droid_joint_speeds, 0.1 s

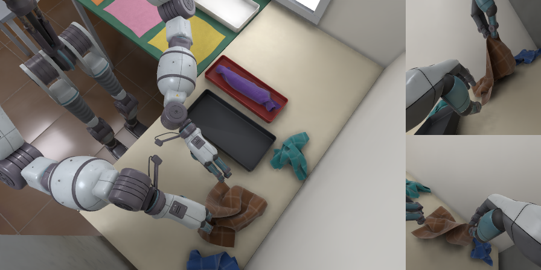R joints 30 20 -21 104 18 -66 13, 743 -130 186, 25 7 -97, 94 23 26, 0, tips 22 51 151, 30 70 154, 6 67 152. L joints 28 29 -56 100 -39 -49 80, 686 34 63, 62 -6 -78, -78 7 -63, 50, tips 21 -23 153, 30 -93 155, 6 -93 154. Torso joints 569. Base. Camera 784 -165 1047, -21 27 -94, 78 63 0

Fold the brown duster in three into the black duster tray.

[-0.02, 0.01, 0.00, 0.00, 0.00, 0.05, -0.01, 1.00, 0.000, 0.000, 0.000, 0.000, 0.000, 0.000, 0.000, 0.000, 0.000, -0.02, -0.01, 0.01, -0.02, -0.08, 0.04, 0.06, 0.58, 0.000, 0.000, 0.000, 0.000, 0.000, 0.000, 0.000, 0.000, 0.000, 0.000, 0.000, 0.000, 0.00]
